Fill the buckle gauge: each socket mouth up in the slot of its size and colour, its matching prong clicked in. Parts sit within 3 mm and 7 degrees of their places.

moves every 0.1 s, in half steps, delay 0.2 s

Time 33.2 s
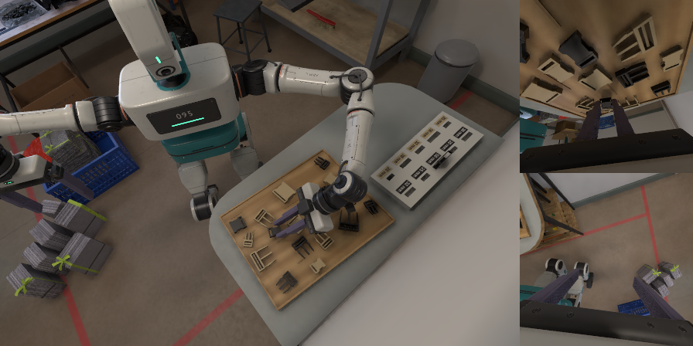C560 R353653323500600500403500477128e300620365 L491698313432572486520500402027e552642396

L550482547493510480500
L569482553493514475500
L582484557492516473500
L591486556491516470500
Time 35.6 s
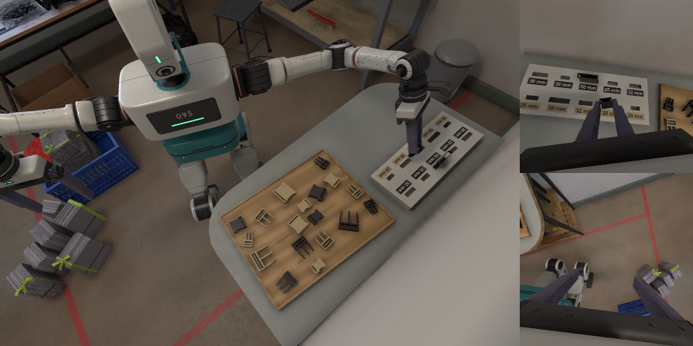C560 R353653323500600500403500477128e300620365 L604688372527588462438485423027e551663455

L599510527491514470500e491516511
L585512519491512475500e493514506
L568514509491510479500e497510501
L548516499494506484500
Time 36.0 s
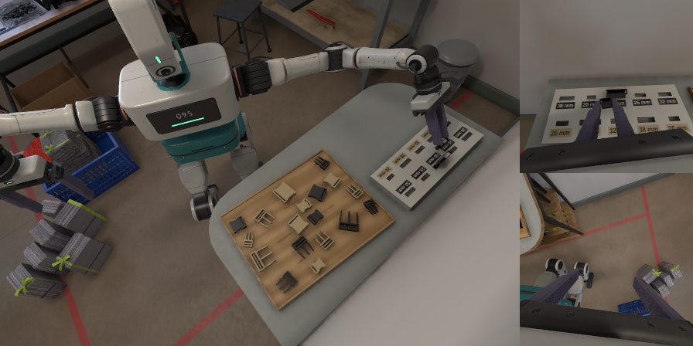C560 R353653323500600500403500477128e300620365 L626689379540578451427495431027e549667459

L529514493496504490500
L514506493
hold
hold
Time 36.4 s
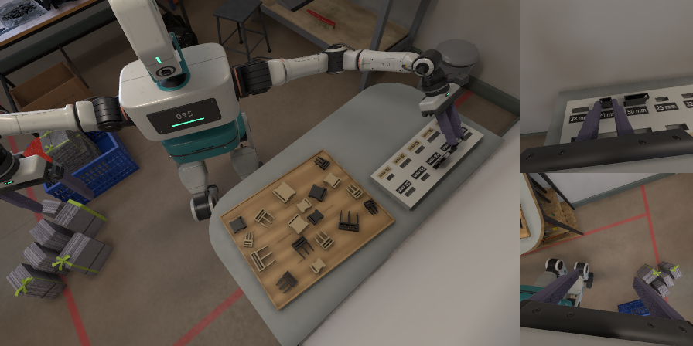C560 R353653323500600500403500477128e300620365 L637693380546570445423500436027e549669459

hold
hold
L498506499501500498500
L498510499
L500510500
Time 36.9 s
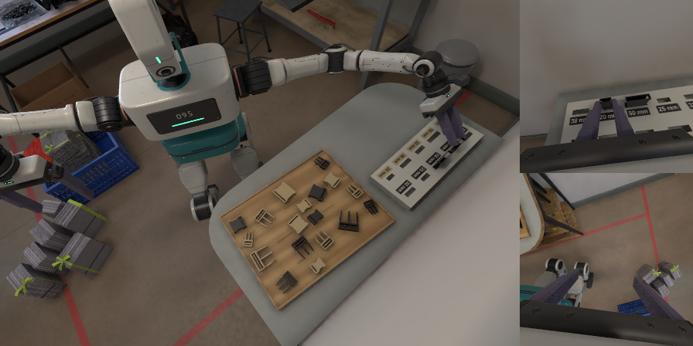C560 R353653323500600500403500477128e300620365 L638693379546570445423501436027e549668458

L502510501
L500510500
L500510500
L500512500
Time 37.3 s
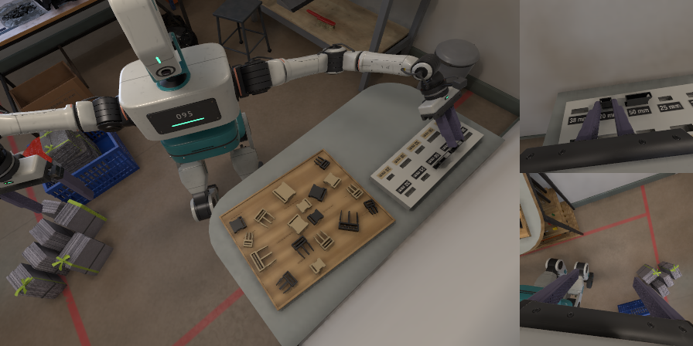C560 R353653323500600500403500477128e300620365 L638695379547570445423502436027e548669459

L499514502
L499514502
L500510500
L500506500
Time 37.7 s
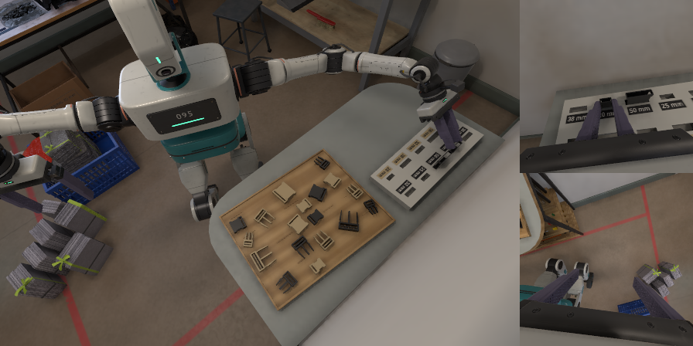C560 R353653323500600500403500477128e300620365 L638698379547570445423502436027e548669460

L500504500
hold
hold
hold
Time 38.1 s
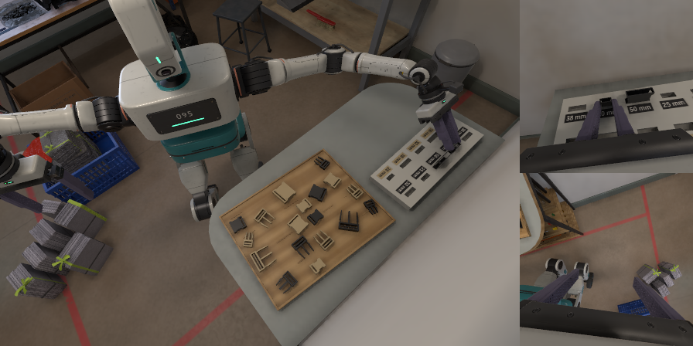C560 R353653323500600500403500477128e300620365 L638699379547570445423501436027e548670460

L500500500500500500514
L500500500500500500508
hold
hold
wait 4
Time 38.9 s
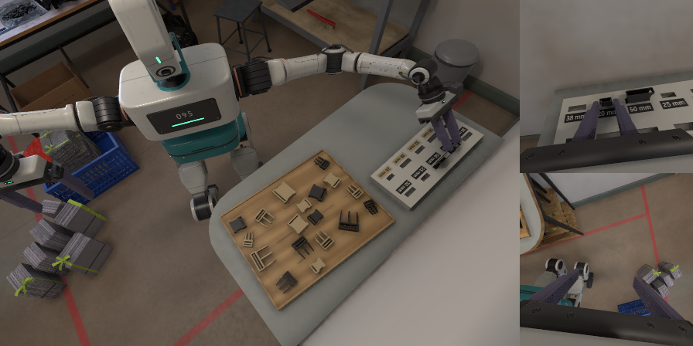C560 R353653323500600500403500477128e300620365 L638699379547569445423501436035e548670460

L496490505
L492480508
L487478505504506495500e497506503
L484484497507514488500e494512504
L480488491510520482500
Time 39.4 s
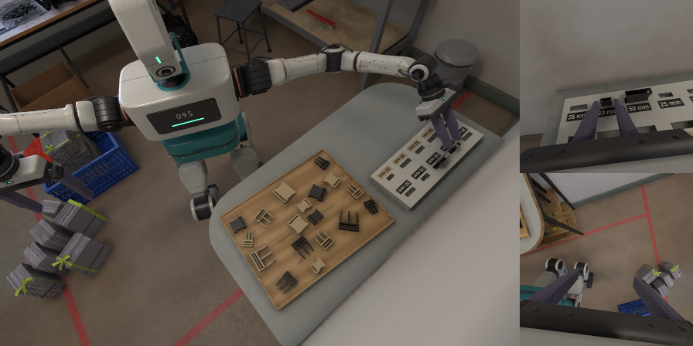C560 R353653323500600500403500477128e300620365 L637697380547569445423502436035e547670461

L475492487513524479500
L473492482514526478500
L473494482514526478500
L471494481514526478500
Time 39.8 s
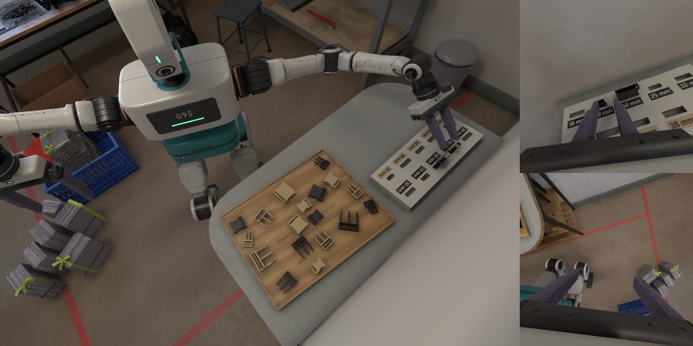C560 R353653323500600500403500477128e300620365 L632694378548568444415518450035e545672462

L471496481514528478500
L471496481512528477500e492510508
L471496481512526477500
L472496479514526478500
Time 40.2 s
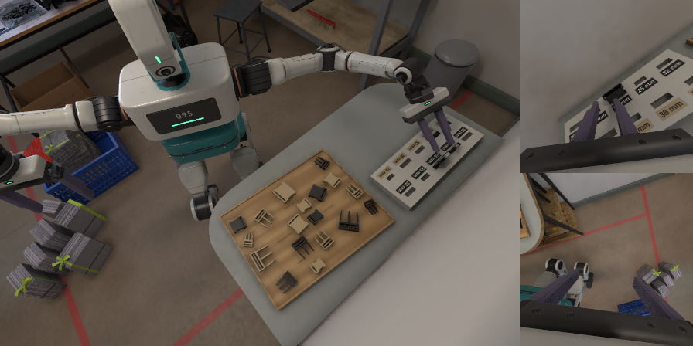C560 R353653323500600500403500477128e300620365 L625693374548565441412538471035e544672465

L472498479514526478500
L472498479514528478500
L471498481514528478500
L471498481514526478500e497502503
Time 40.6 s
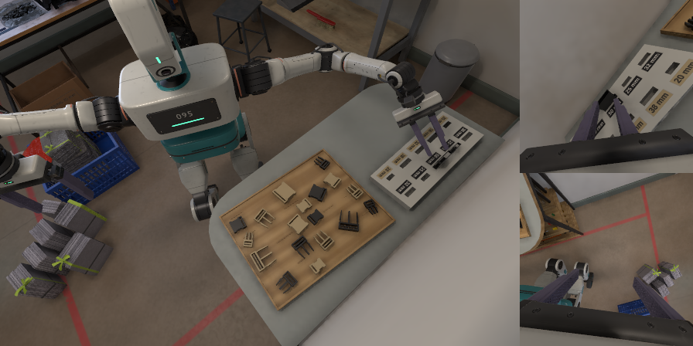C560 R353653323500600500403500477128e300620365 L619692370547563438417555493035e542673467

L472498479514526478500e497504501
L472498479513526479500e499498502
L471500481513528479500e498498504
L470498479512528477500
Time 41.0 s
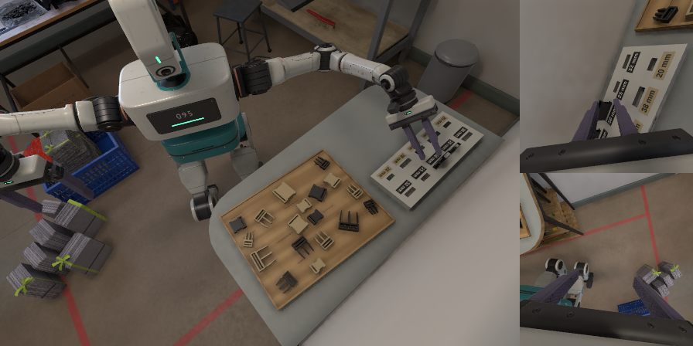C560 R353653323500600500403500477128e300620365 L613692366545561435429568515035e541673468

L472500479514526478500
L472500479514526478500
L472498479514526478500
L471498481514526478500
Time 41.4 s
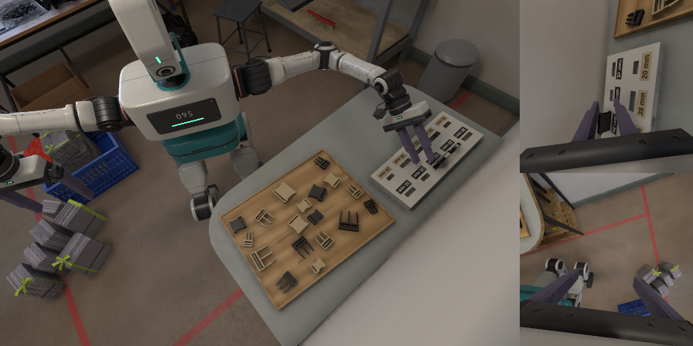C560 R353653323500600500403500477128e300620365 L607692361542561433446577535035e541672469

L472498479514528478500e503496499
L472500479514528478500e502502496
L472502479514526478500e503496497
L471500481512526477500
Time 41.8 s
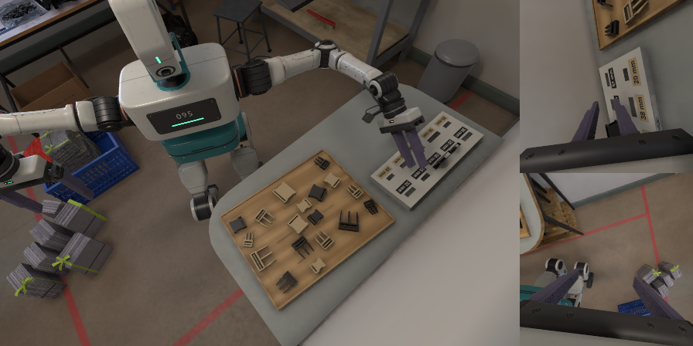C560 R353653323500600500403500477128e300620365 L601691357539561431466580550035e542670469

L471500481514526478500
L472500479514526478500
L473500478514528478500
L472500479514528478500
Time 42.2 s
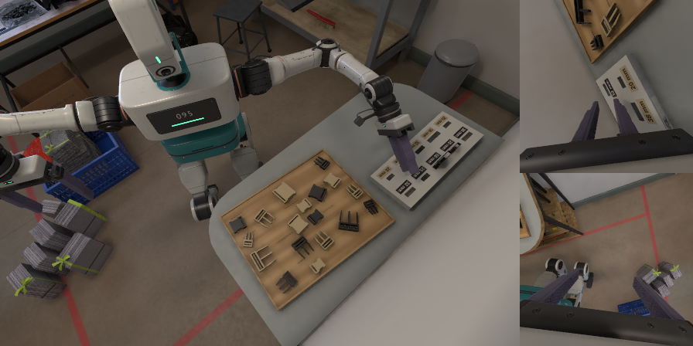C560 R353653323500600500403500477128e300620365 L594691353536561429495577564035e543669468

L471500481514526478500
L472500479514526478500e508496491
L472502479514526478500
L472502479512526477500
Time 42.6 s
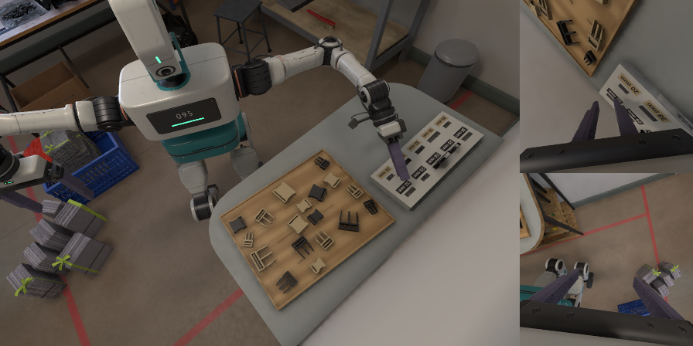C560 R353653323500600500403500477128e300620365 L588691348532563429522568570035e544666467

L472502479514526478500
L474502480514526478500
L472502479514528478500
L471502481514526478500
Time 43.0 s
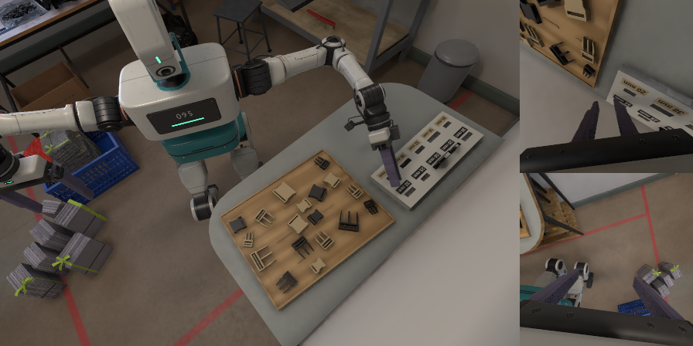C560 R353653323500600500403500477128e300620365 L582692344529564429544557570035e547664464

L472502479514526478500
L472504479514526478500
L472504479514526478500
L472504479512526477500
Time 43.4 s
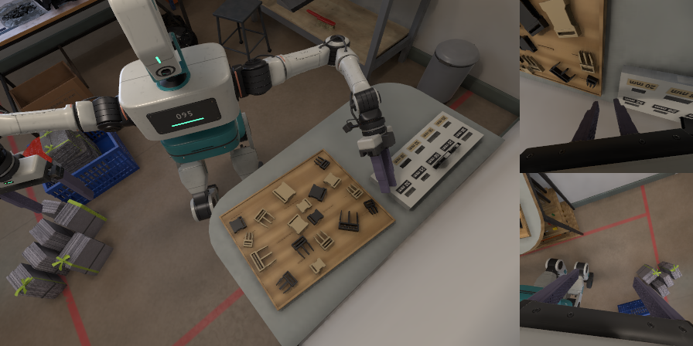C560 R353653323500600500403500477128e300620365 L576692340526567430566540564035e549661460

L473506482514528478500
L473508482514528478500
L474508480514524478500
L477508482510522481500
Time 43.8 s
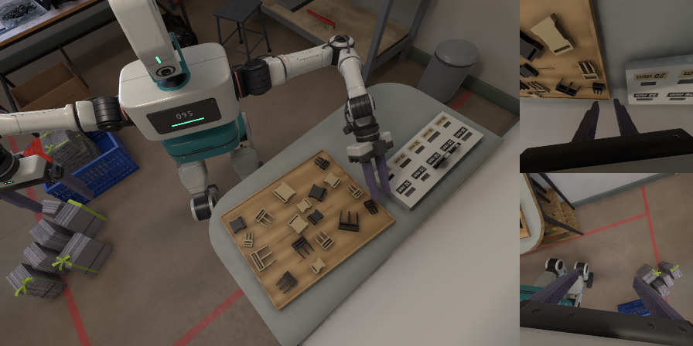C560 R353653323500600500403500477128e300620365 L569694335524570432585518549035e552658456

L484508487509518484500
L490510493507512490500
L493510497505510493500
hold
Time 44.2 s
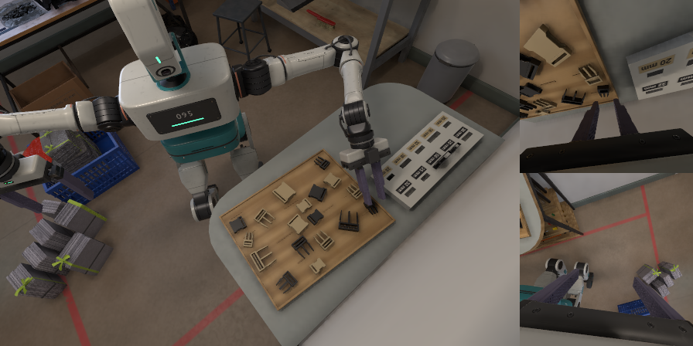C560 R353653323500600500403500477128e300620365 L565695332524571434593503536035e554655451

hold
hold
L500510500
L500520500
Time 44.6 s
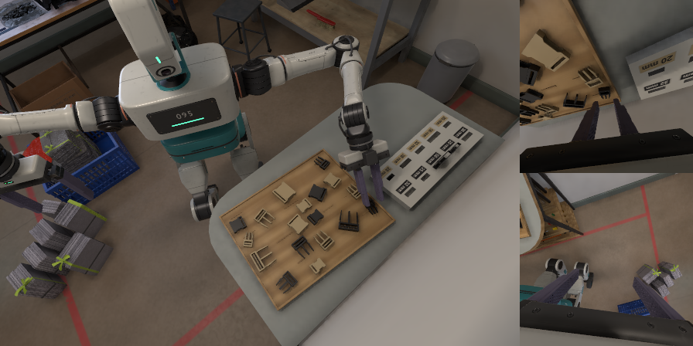C560 R353653323500600500403500477128e300620365 L564697332523572435594500533035e554655450

L500524500
L500522500e498508499
L500516500
L500508500
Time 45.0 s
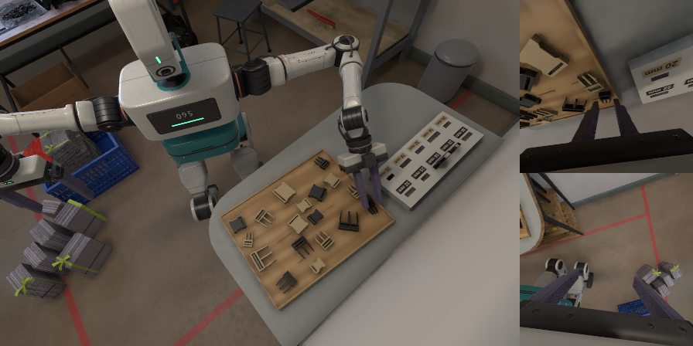C560 R353653323500600500403500477128e300620365 L564701332523572435594500533035e554655451

L499506502
hold
hold
L500500500500500500465
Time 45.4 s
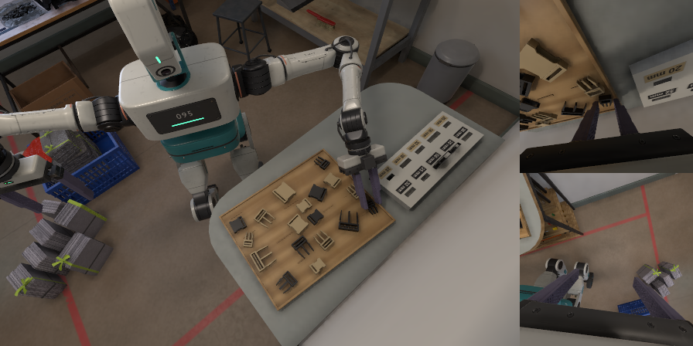C560 R353653323500600500403500477128e300620365 L564702332523572435594500533035e554656451

hold
hold
hold
hold
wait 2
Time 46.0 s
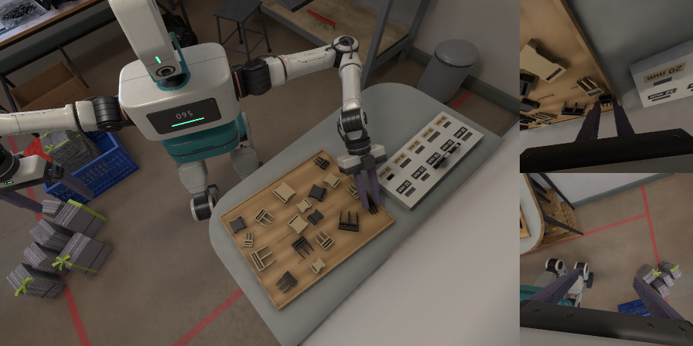C560 R353653323500600500403500477128e300620365 L564702332523572435594500534027e554656451

L500492500
L500484500
L500480500
L500480500
L500486500
hold
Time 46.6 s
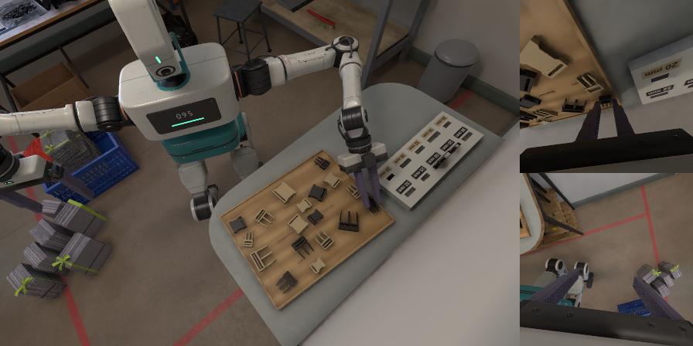C560 R353653323500600500403500477128e300620365 L564700332523572435594500533027e554656451

hold
hold
L502496501498496504500
L506492502495490507500
L512488507493486512500
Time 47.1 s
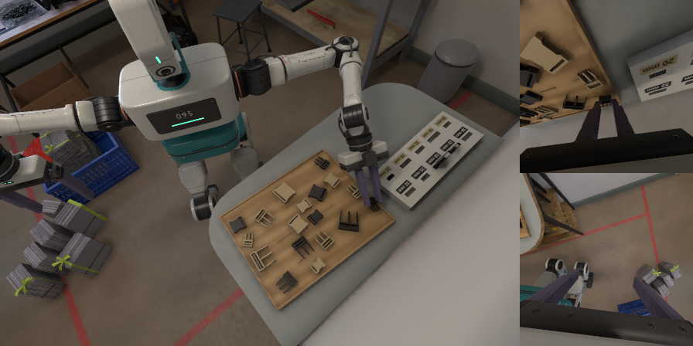C560 R353653323500600500403500477128e300620365 L564698332523572435594500533027e554656451

L517486511491482516500
L523486516488478519500
L527486518486474522500
L529486519485474524500
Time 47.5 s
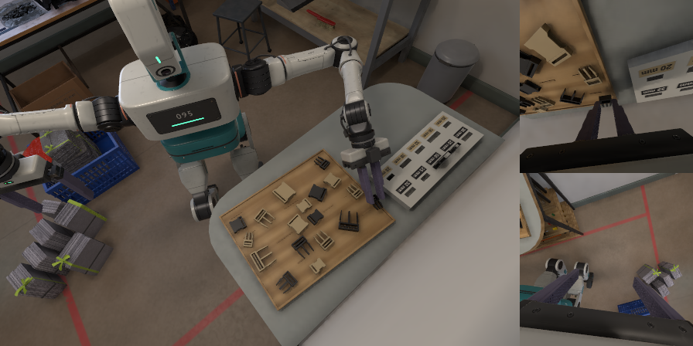C560 R353653323500600500403500477128e300620365 L566696333523571434590510543027e553656453

L529488519485472524500
L529490519486472522500e489518515
L529490519488474523500
L531490520487474525500
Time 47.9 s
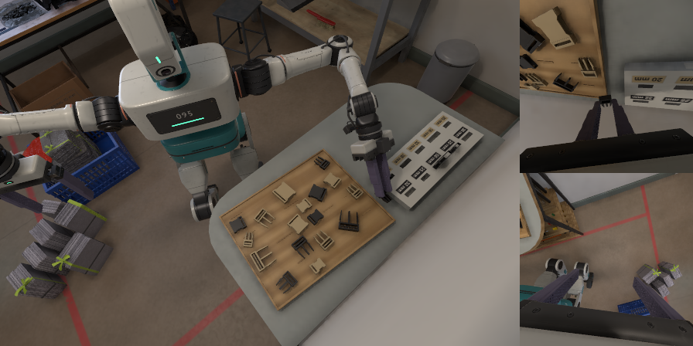C560 R353653323500600500403500477128e300620365 L572693337525568431578528555027e551659458

L530492521486472522500
L528490521486472522500
L529490519486474522500
L531490520485474524500
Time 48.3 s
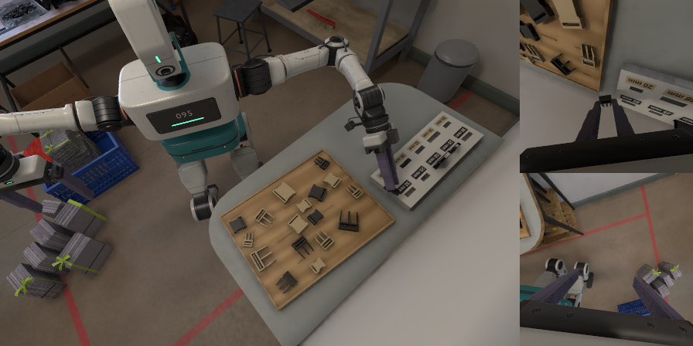C560 R353653323500600500403500477128e300620365 L579691341527566430556549567027e548662461

L531492520485472524500
L529492519486472522500
L529492519486474522500e493514506
L530492521486474522500e493516506
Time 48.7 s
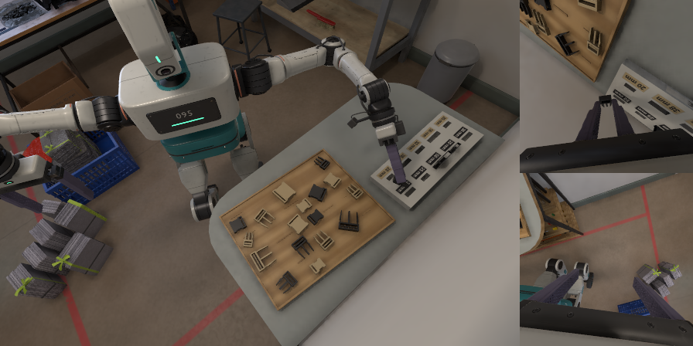C560 R353653323500600500403500477128e300620365 L586689346530563429531564570027e546664464

L530494521486474522500e493512506
L531492520486472522500e494510504
L531492520487472525500
L529494519487474525500
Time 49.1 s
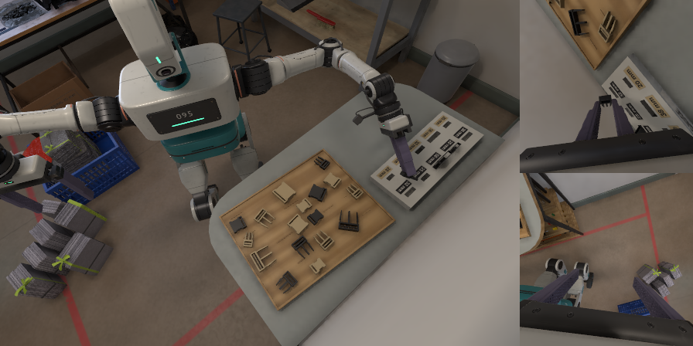C560 R353653323500600500403500477128e300620365 L592687350533561429505574567027e545667466

L531494520486474522500
L530494521486472522500
L530494521486472522500
L529494519486472522500
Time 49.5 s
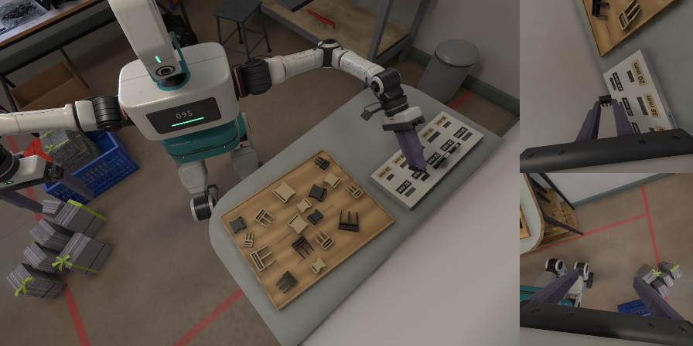C560 R353653323500600500403500477128e300620365 L599685354537561430478579557027e544668466

L531494520486474522500e502506494
L531494520486474522500e502508494
L531496520485472524500e502504496
L531496520485472524500e502502496
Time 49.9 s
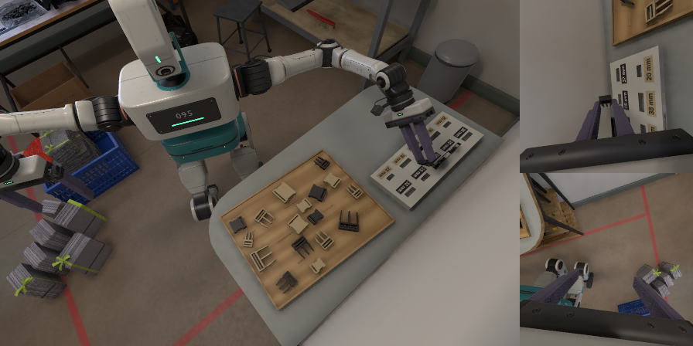C560 R353653323500600500403500477128e300620365 L605684358540561431456579544027e544669467

L530496521486474522500e502502496
L528496521486474522500e502502496
L531496520486472522500e505498493
L531496520488472523500e506498492
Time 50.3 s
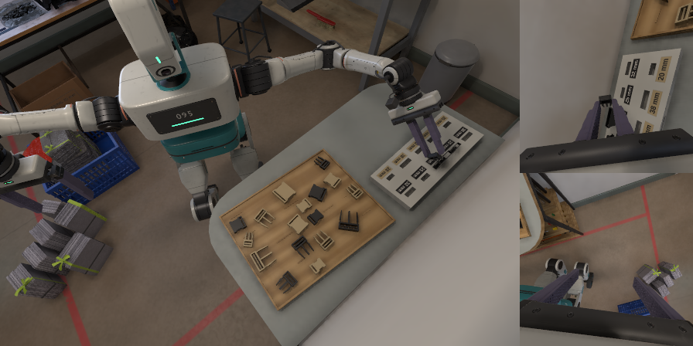C560 R353653323500600500403500477128e300620365 L612683363543561433433571522027e544670466

L531498520488472523500
L531498520486472522500
L530500521486474522500
L530500521486474522500
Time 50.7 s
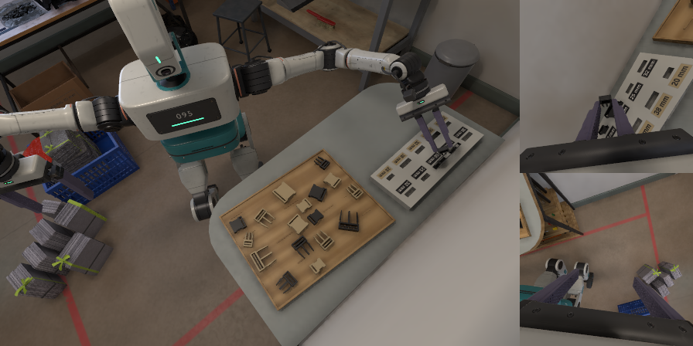C560 R353653323500600500403500477128e300620365 L618682367545562436420560502027e545669464

L531500520485472524500
L531500520485472524500
L530502521486474522500
L530504521486474522500
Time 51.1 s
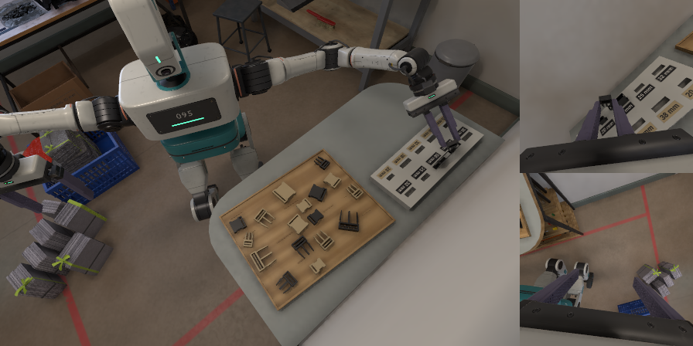C560 R353653323500600500403500477128e300620365 L625682371547564439413544480027e546668463

L529506519486472522500e508500486
L529508519488472523500
L527512518489474521500
L521516513488478519500
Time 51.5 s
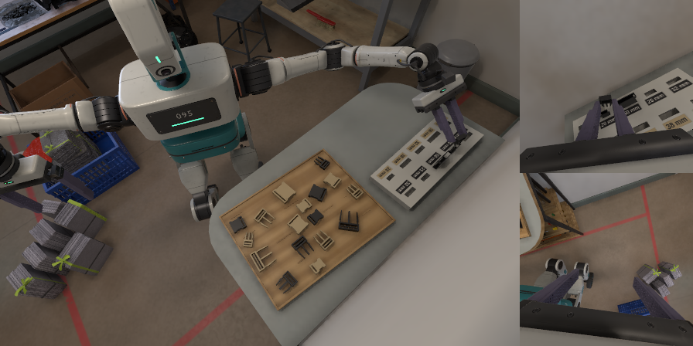C560 R353653323500600500403500477128e300620365 L632683376547566442413522455027e548667461

L513518510489480515500
L508514506493486512500
L503510503497492507500
L500506500498496504500
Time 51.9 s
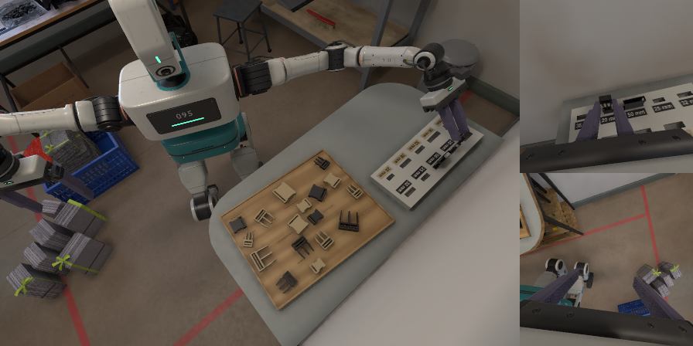C560 R353653323500600500403500477128e300620365 L637686379547569444421505439027e549666459

hold
hold
hold
L500504500
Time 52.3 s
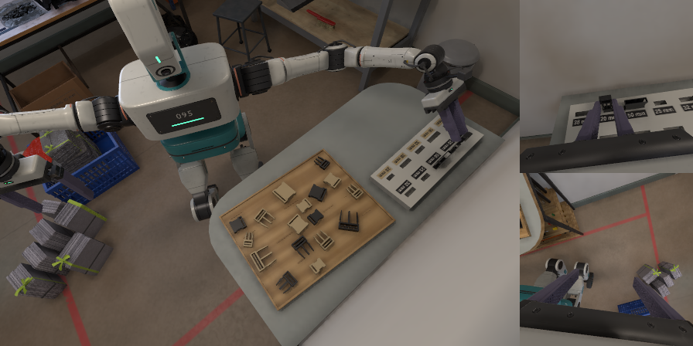C560 R353653323500600500403500477128e300620365 L637688379546569445423501436027e549666459

L499510502
L499510502
L500510500
L500510500
L502510501
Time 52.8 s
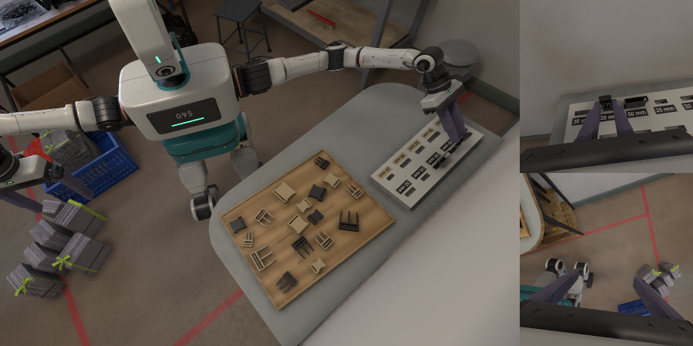C560 R353653323500600500403500477128e300620365 L637689380546569445423501436027e549666459

L500508500
L500508500
hold
hold
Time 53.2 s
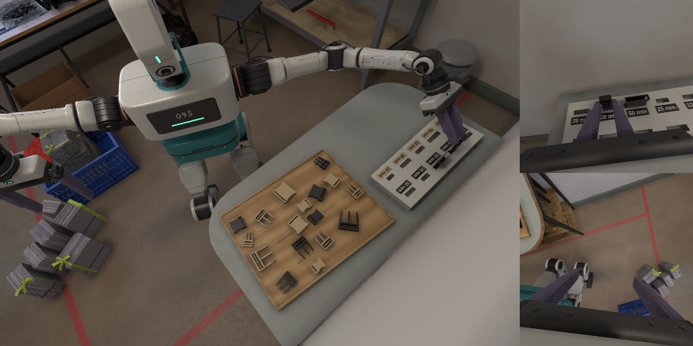C560 R353653323500600500403500477128e300620365 L638691380546569445423501436027e548667460

hold
L500506500
L500512500
L500516500498500499500
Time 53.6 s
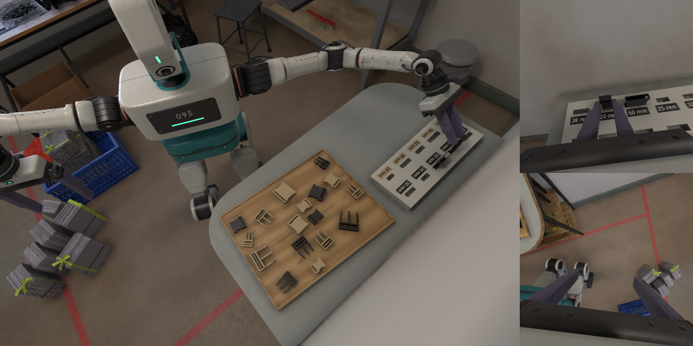C560 R353653323500600500403500477128e300620365 L637692380546569445423501436027e548667460

L500516500e497512501
L500516500
L500512500
L500510500
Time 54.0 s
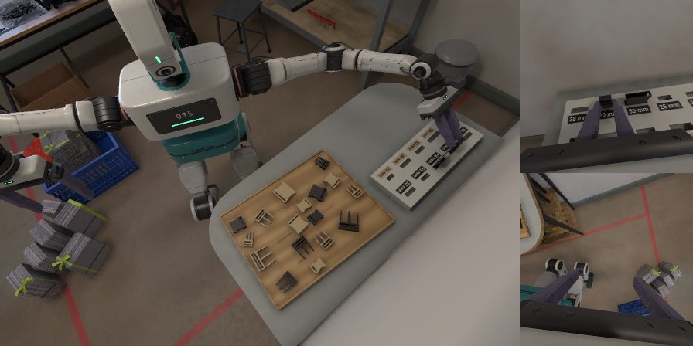C560 R353653323500600500403500477128e300620365 L637696380547569444423501436027e548668460

L500510500
hold
hold
L499500502
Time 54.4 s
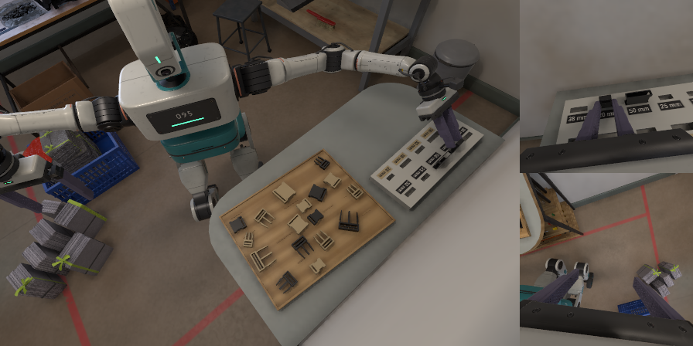C560 R353653323500600500403500477128e300620365 L638697380547568444423501436027e547669461

L499492502
L500490500
hold
hold
hold
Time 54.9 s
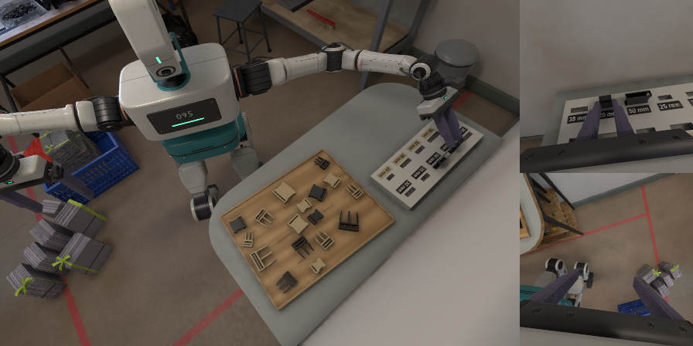C560 R353653323500600500403500477128e300620365 L637695380547569444423501436027e548668461

L500502500
L500506500500500500515
L500506500500500500508
hold
hold
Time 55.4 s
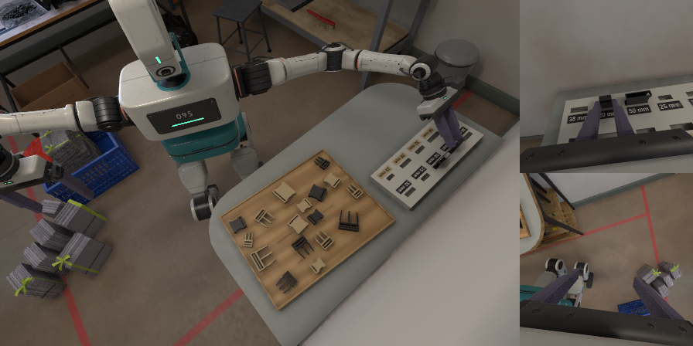C560 R353653323500600500403500477128e300620365 L637696380547569444423501436027e548668461

hold
hold
L496490505
L490480509501498503500
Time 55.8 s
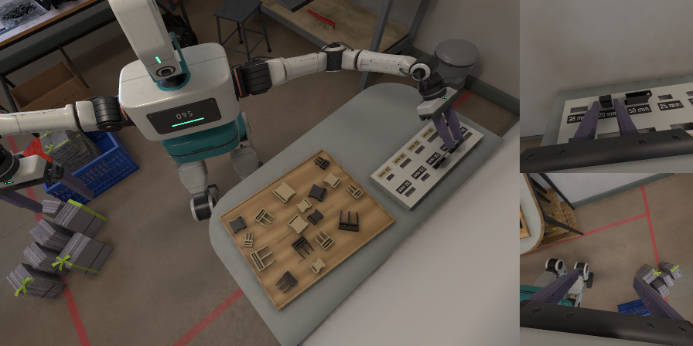C560 R353653323500600500403500477128e300620365 L637696380547569444423501436035e547668461

L475476502501494507500
L461478490501488513503e500498500
L444484478502482520500e505494493
L431488469502478525500e508486491
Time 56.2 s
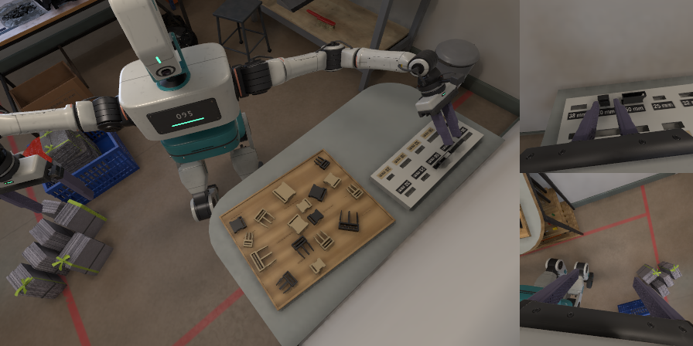C560 R353653323500600500403500477128e300620365 L635693381546570446424499435035e547668462

L424494464504476528500e513480484
L422498463503476529500e515478480
L421500462503474529500e518478473
L421500462503474529500e517480470
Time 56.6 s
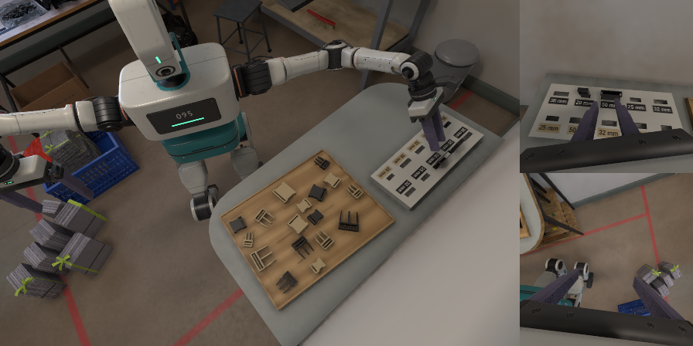C560 R353653323500600500403500477128e300620365 L618690374540580455439487422038e549666460

L423500461503476529500
L423500461503476529500
L421502460503474529500
L421502460503474529500
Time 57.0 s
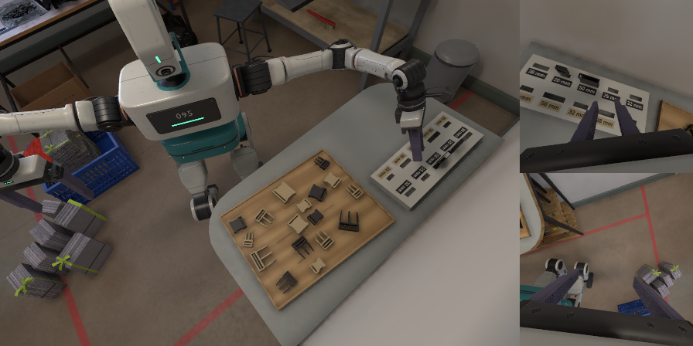C560 R353653323500600500403500477128e300620365 L601690365530588464459478412038e552661454

L423502461503476529500
L423502461500476530500
L423502461500474530500
L423504461503474529500
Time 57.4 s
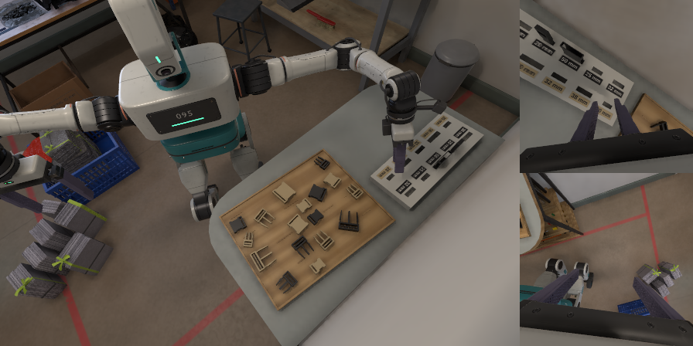C560 R353653323500600500403500477128e300620365 L584690357517594470482473405038e555654446

L421504460503476529500
L423504461503476529500
L423504461503476529500
L423504461501474529500
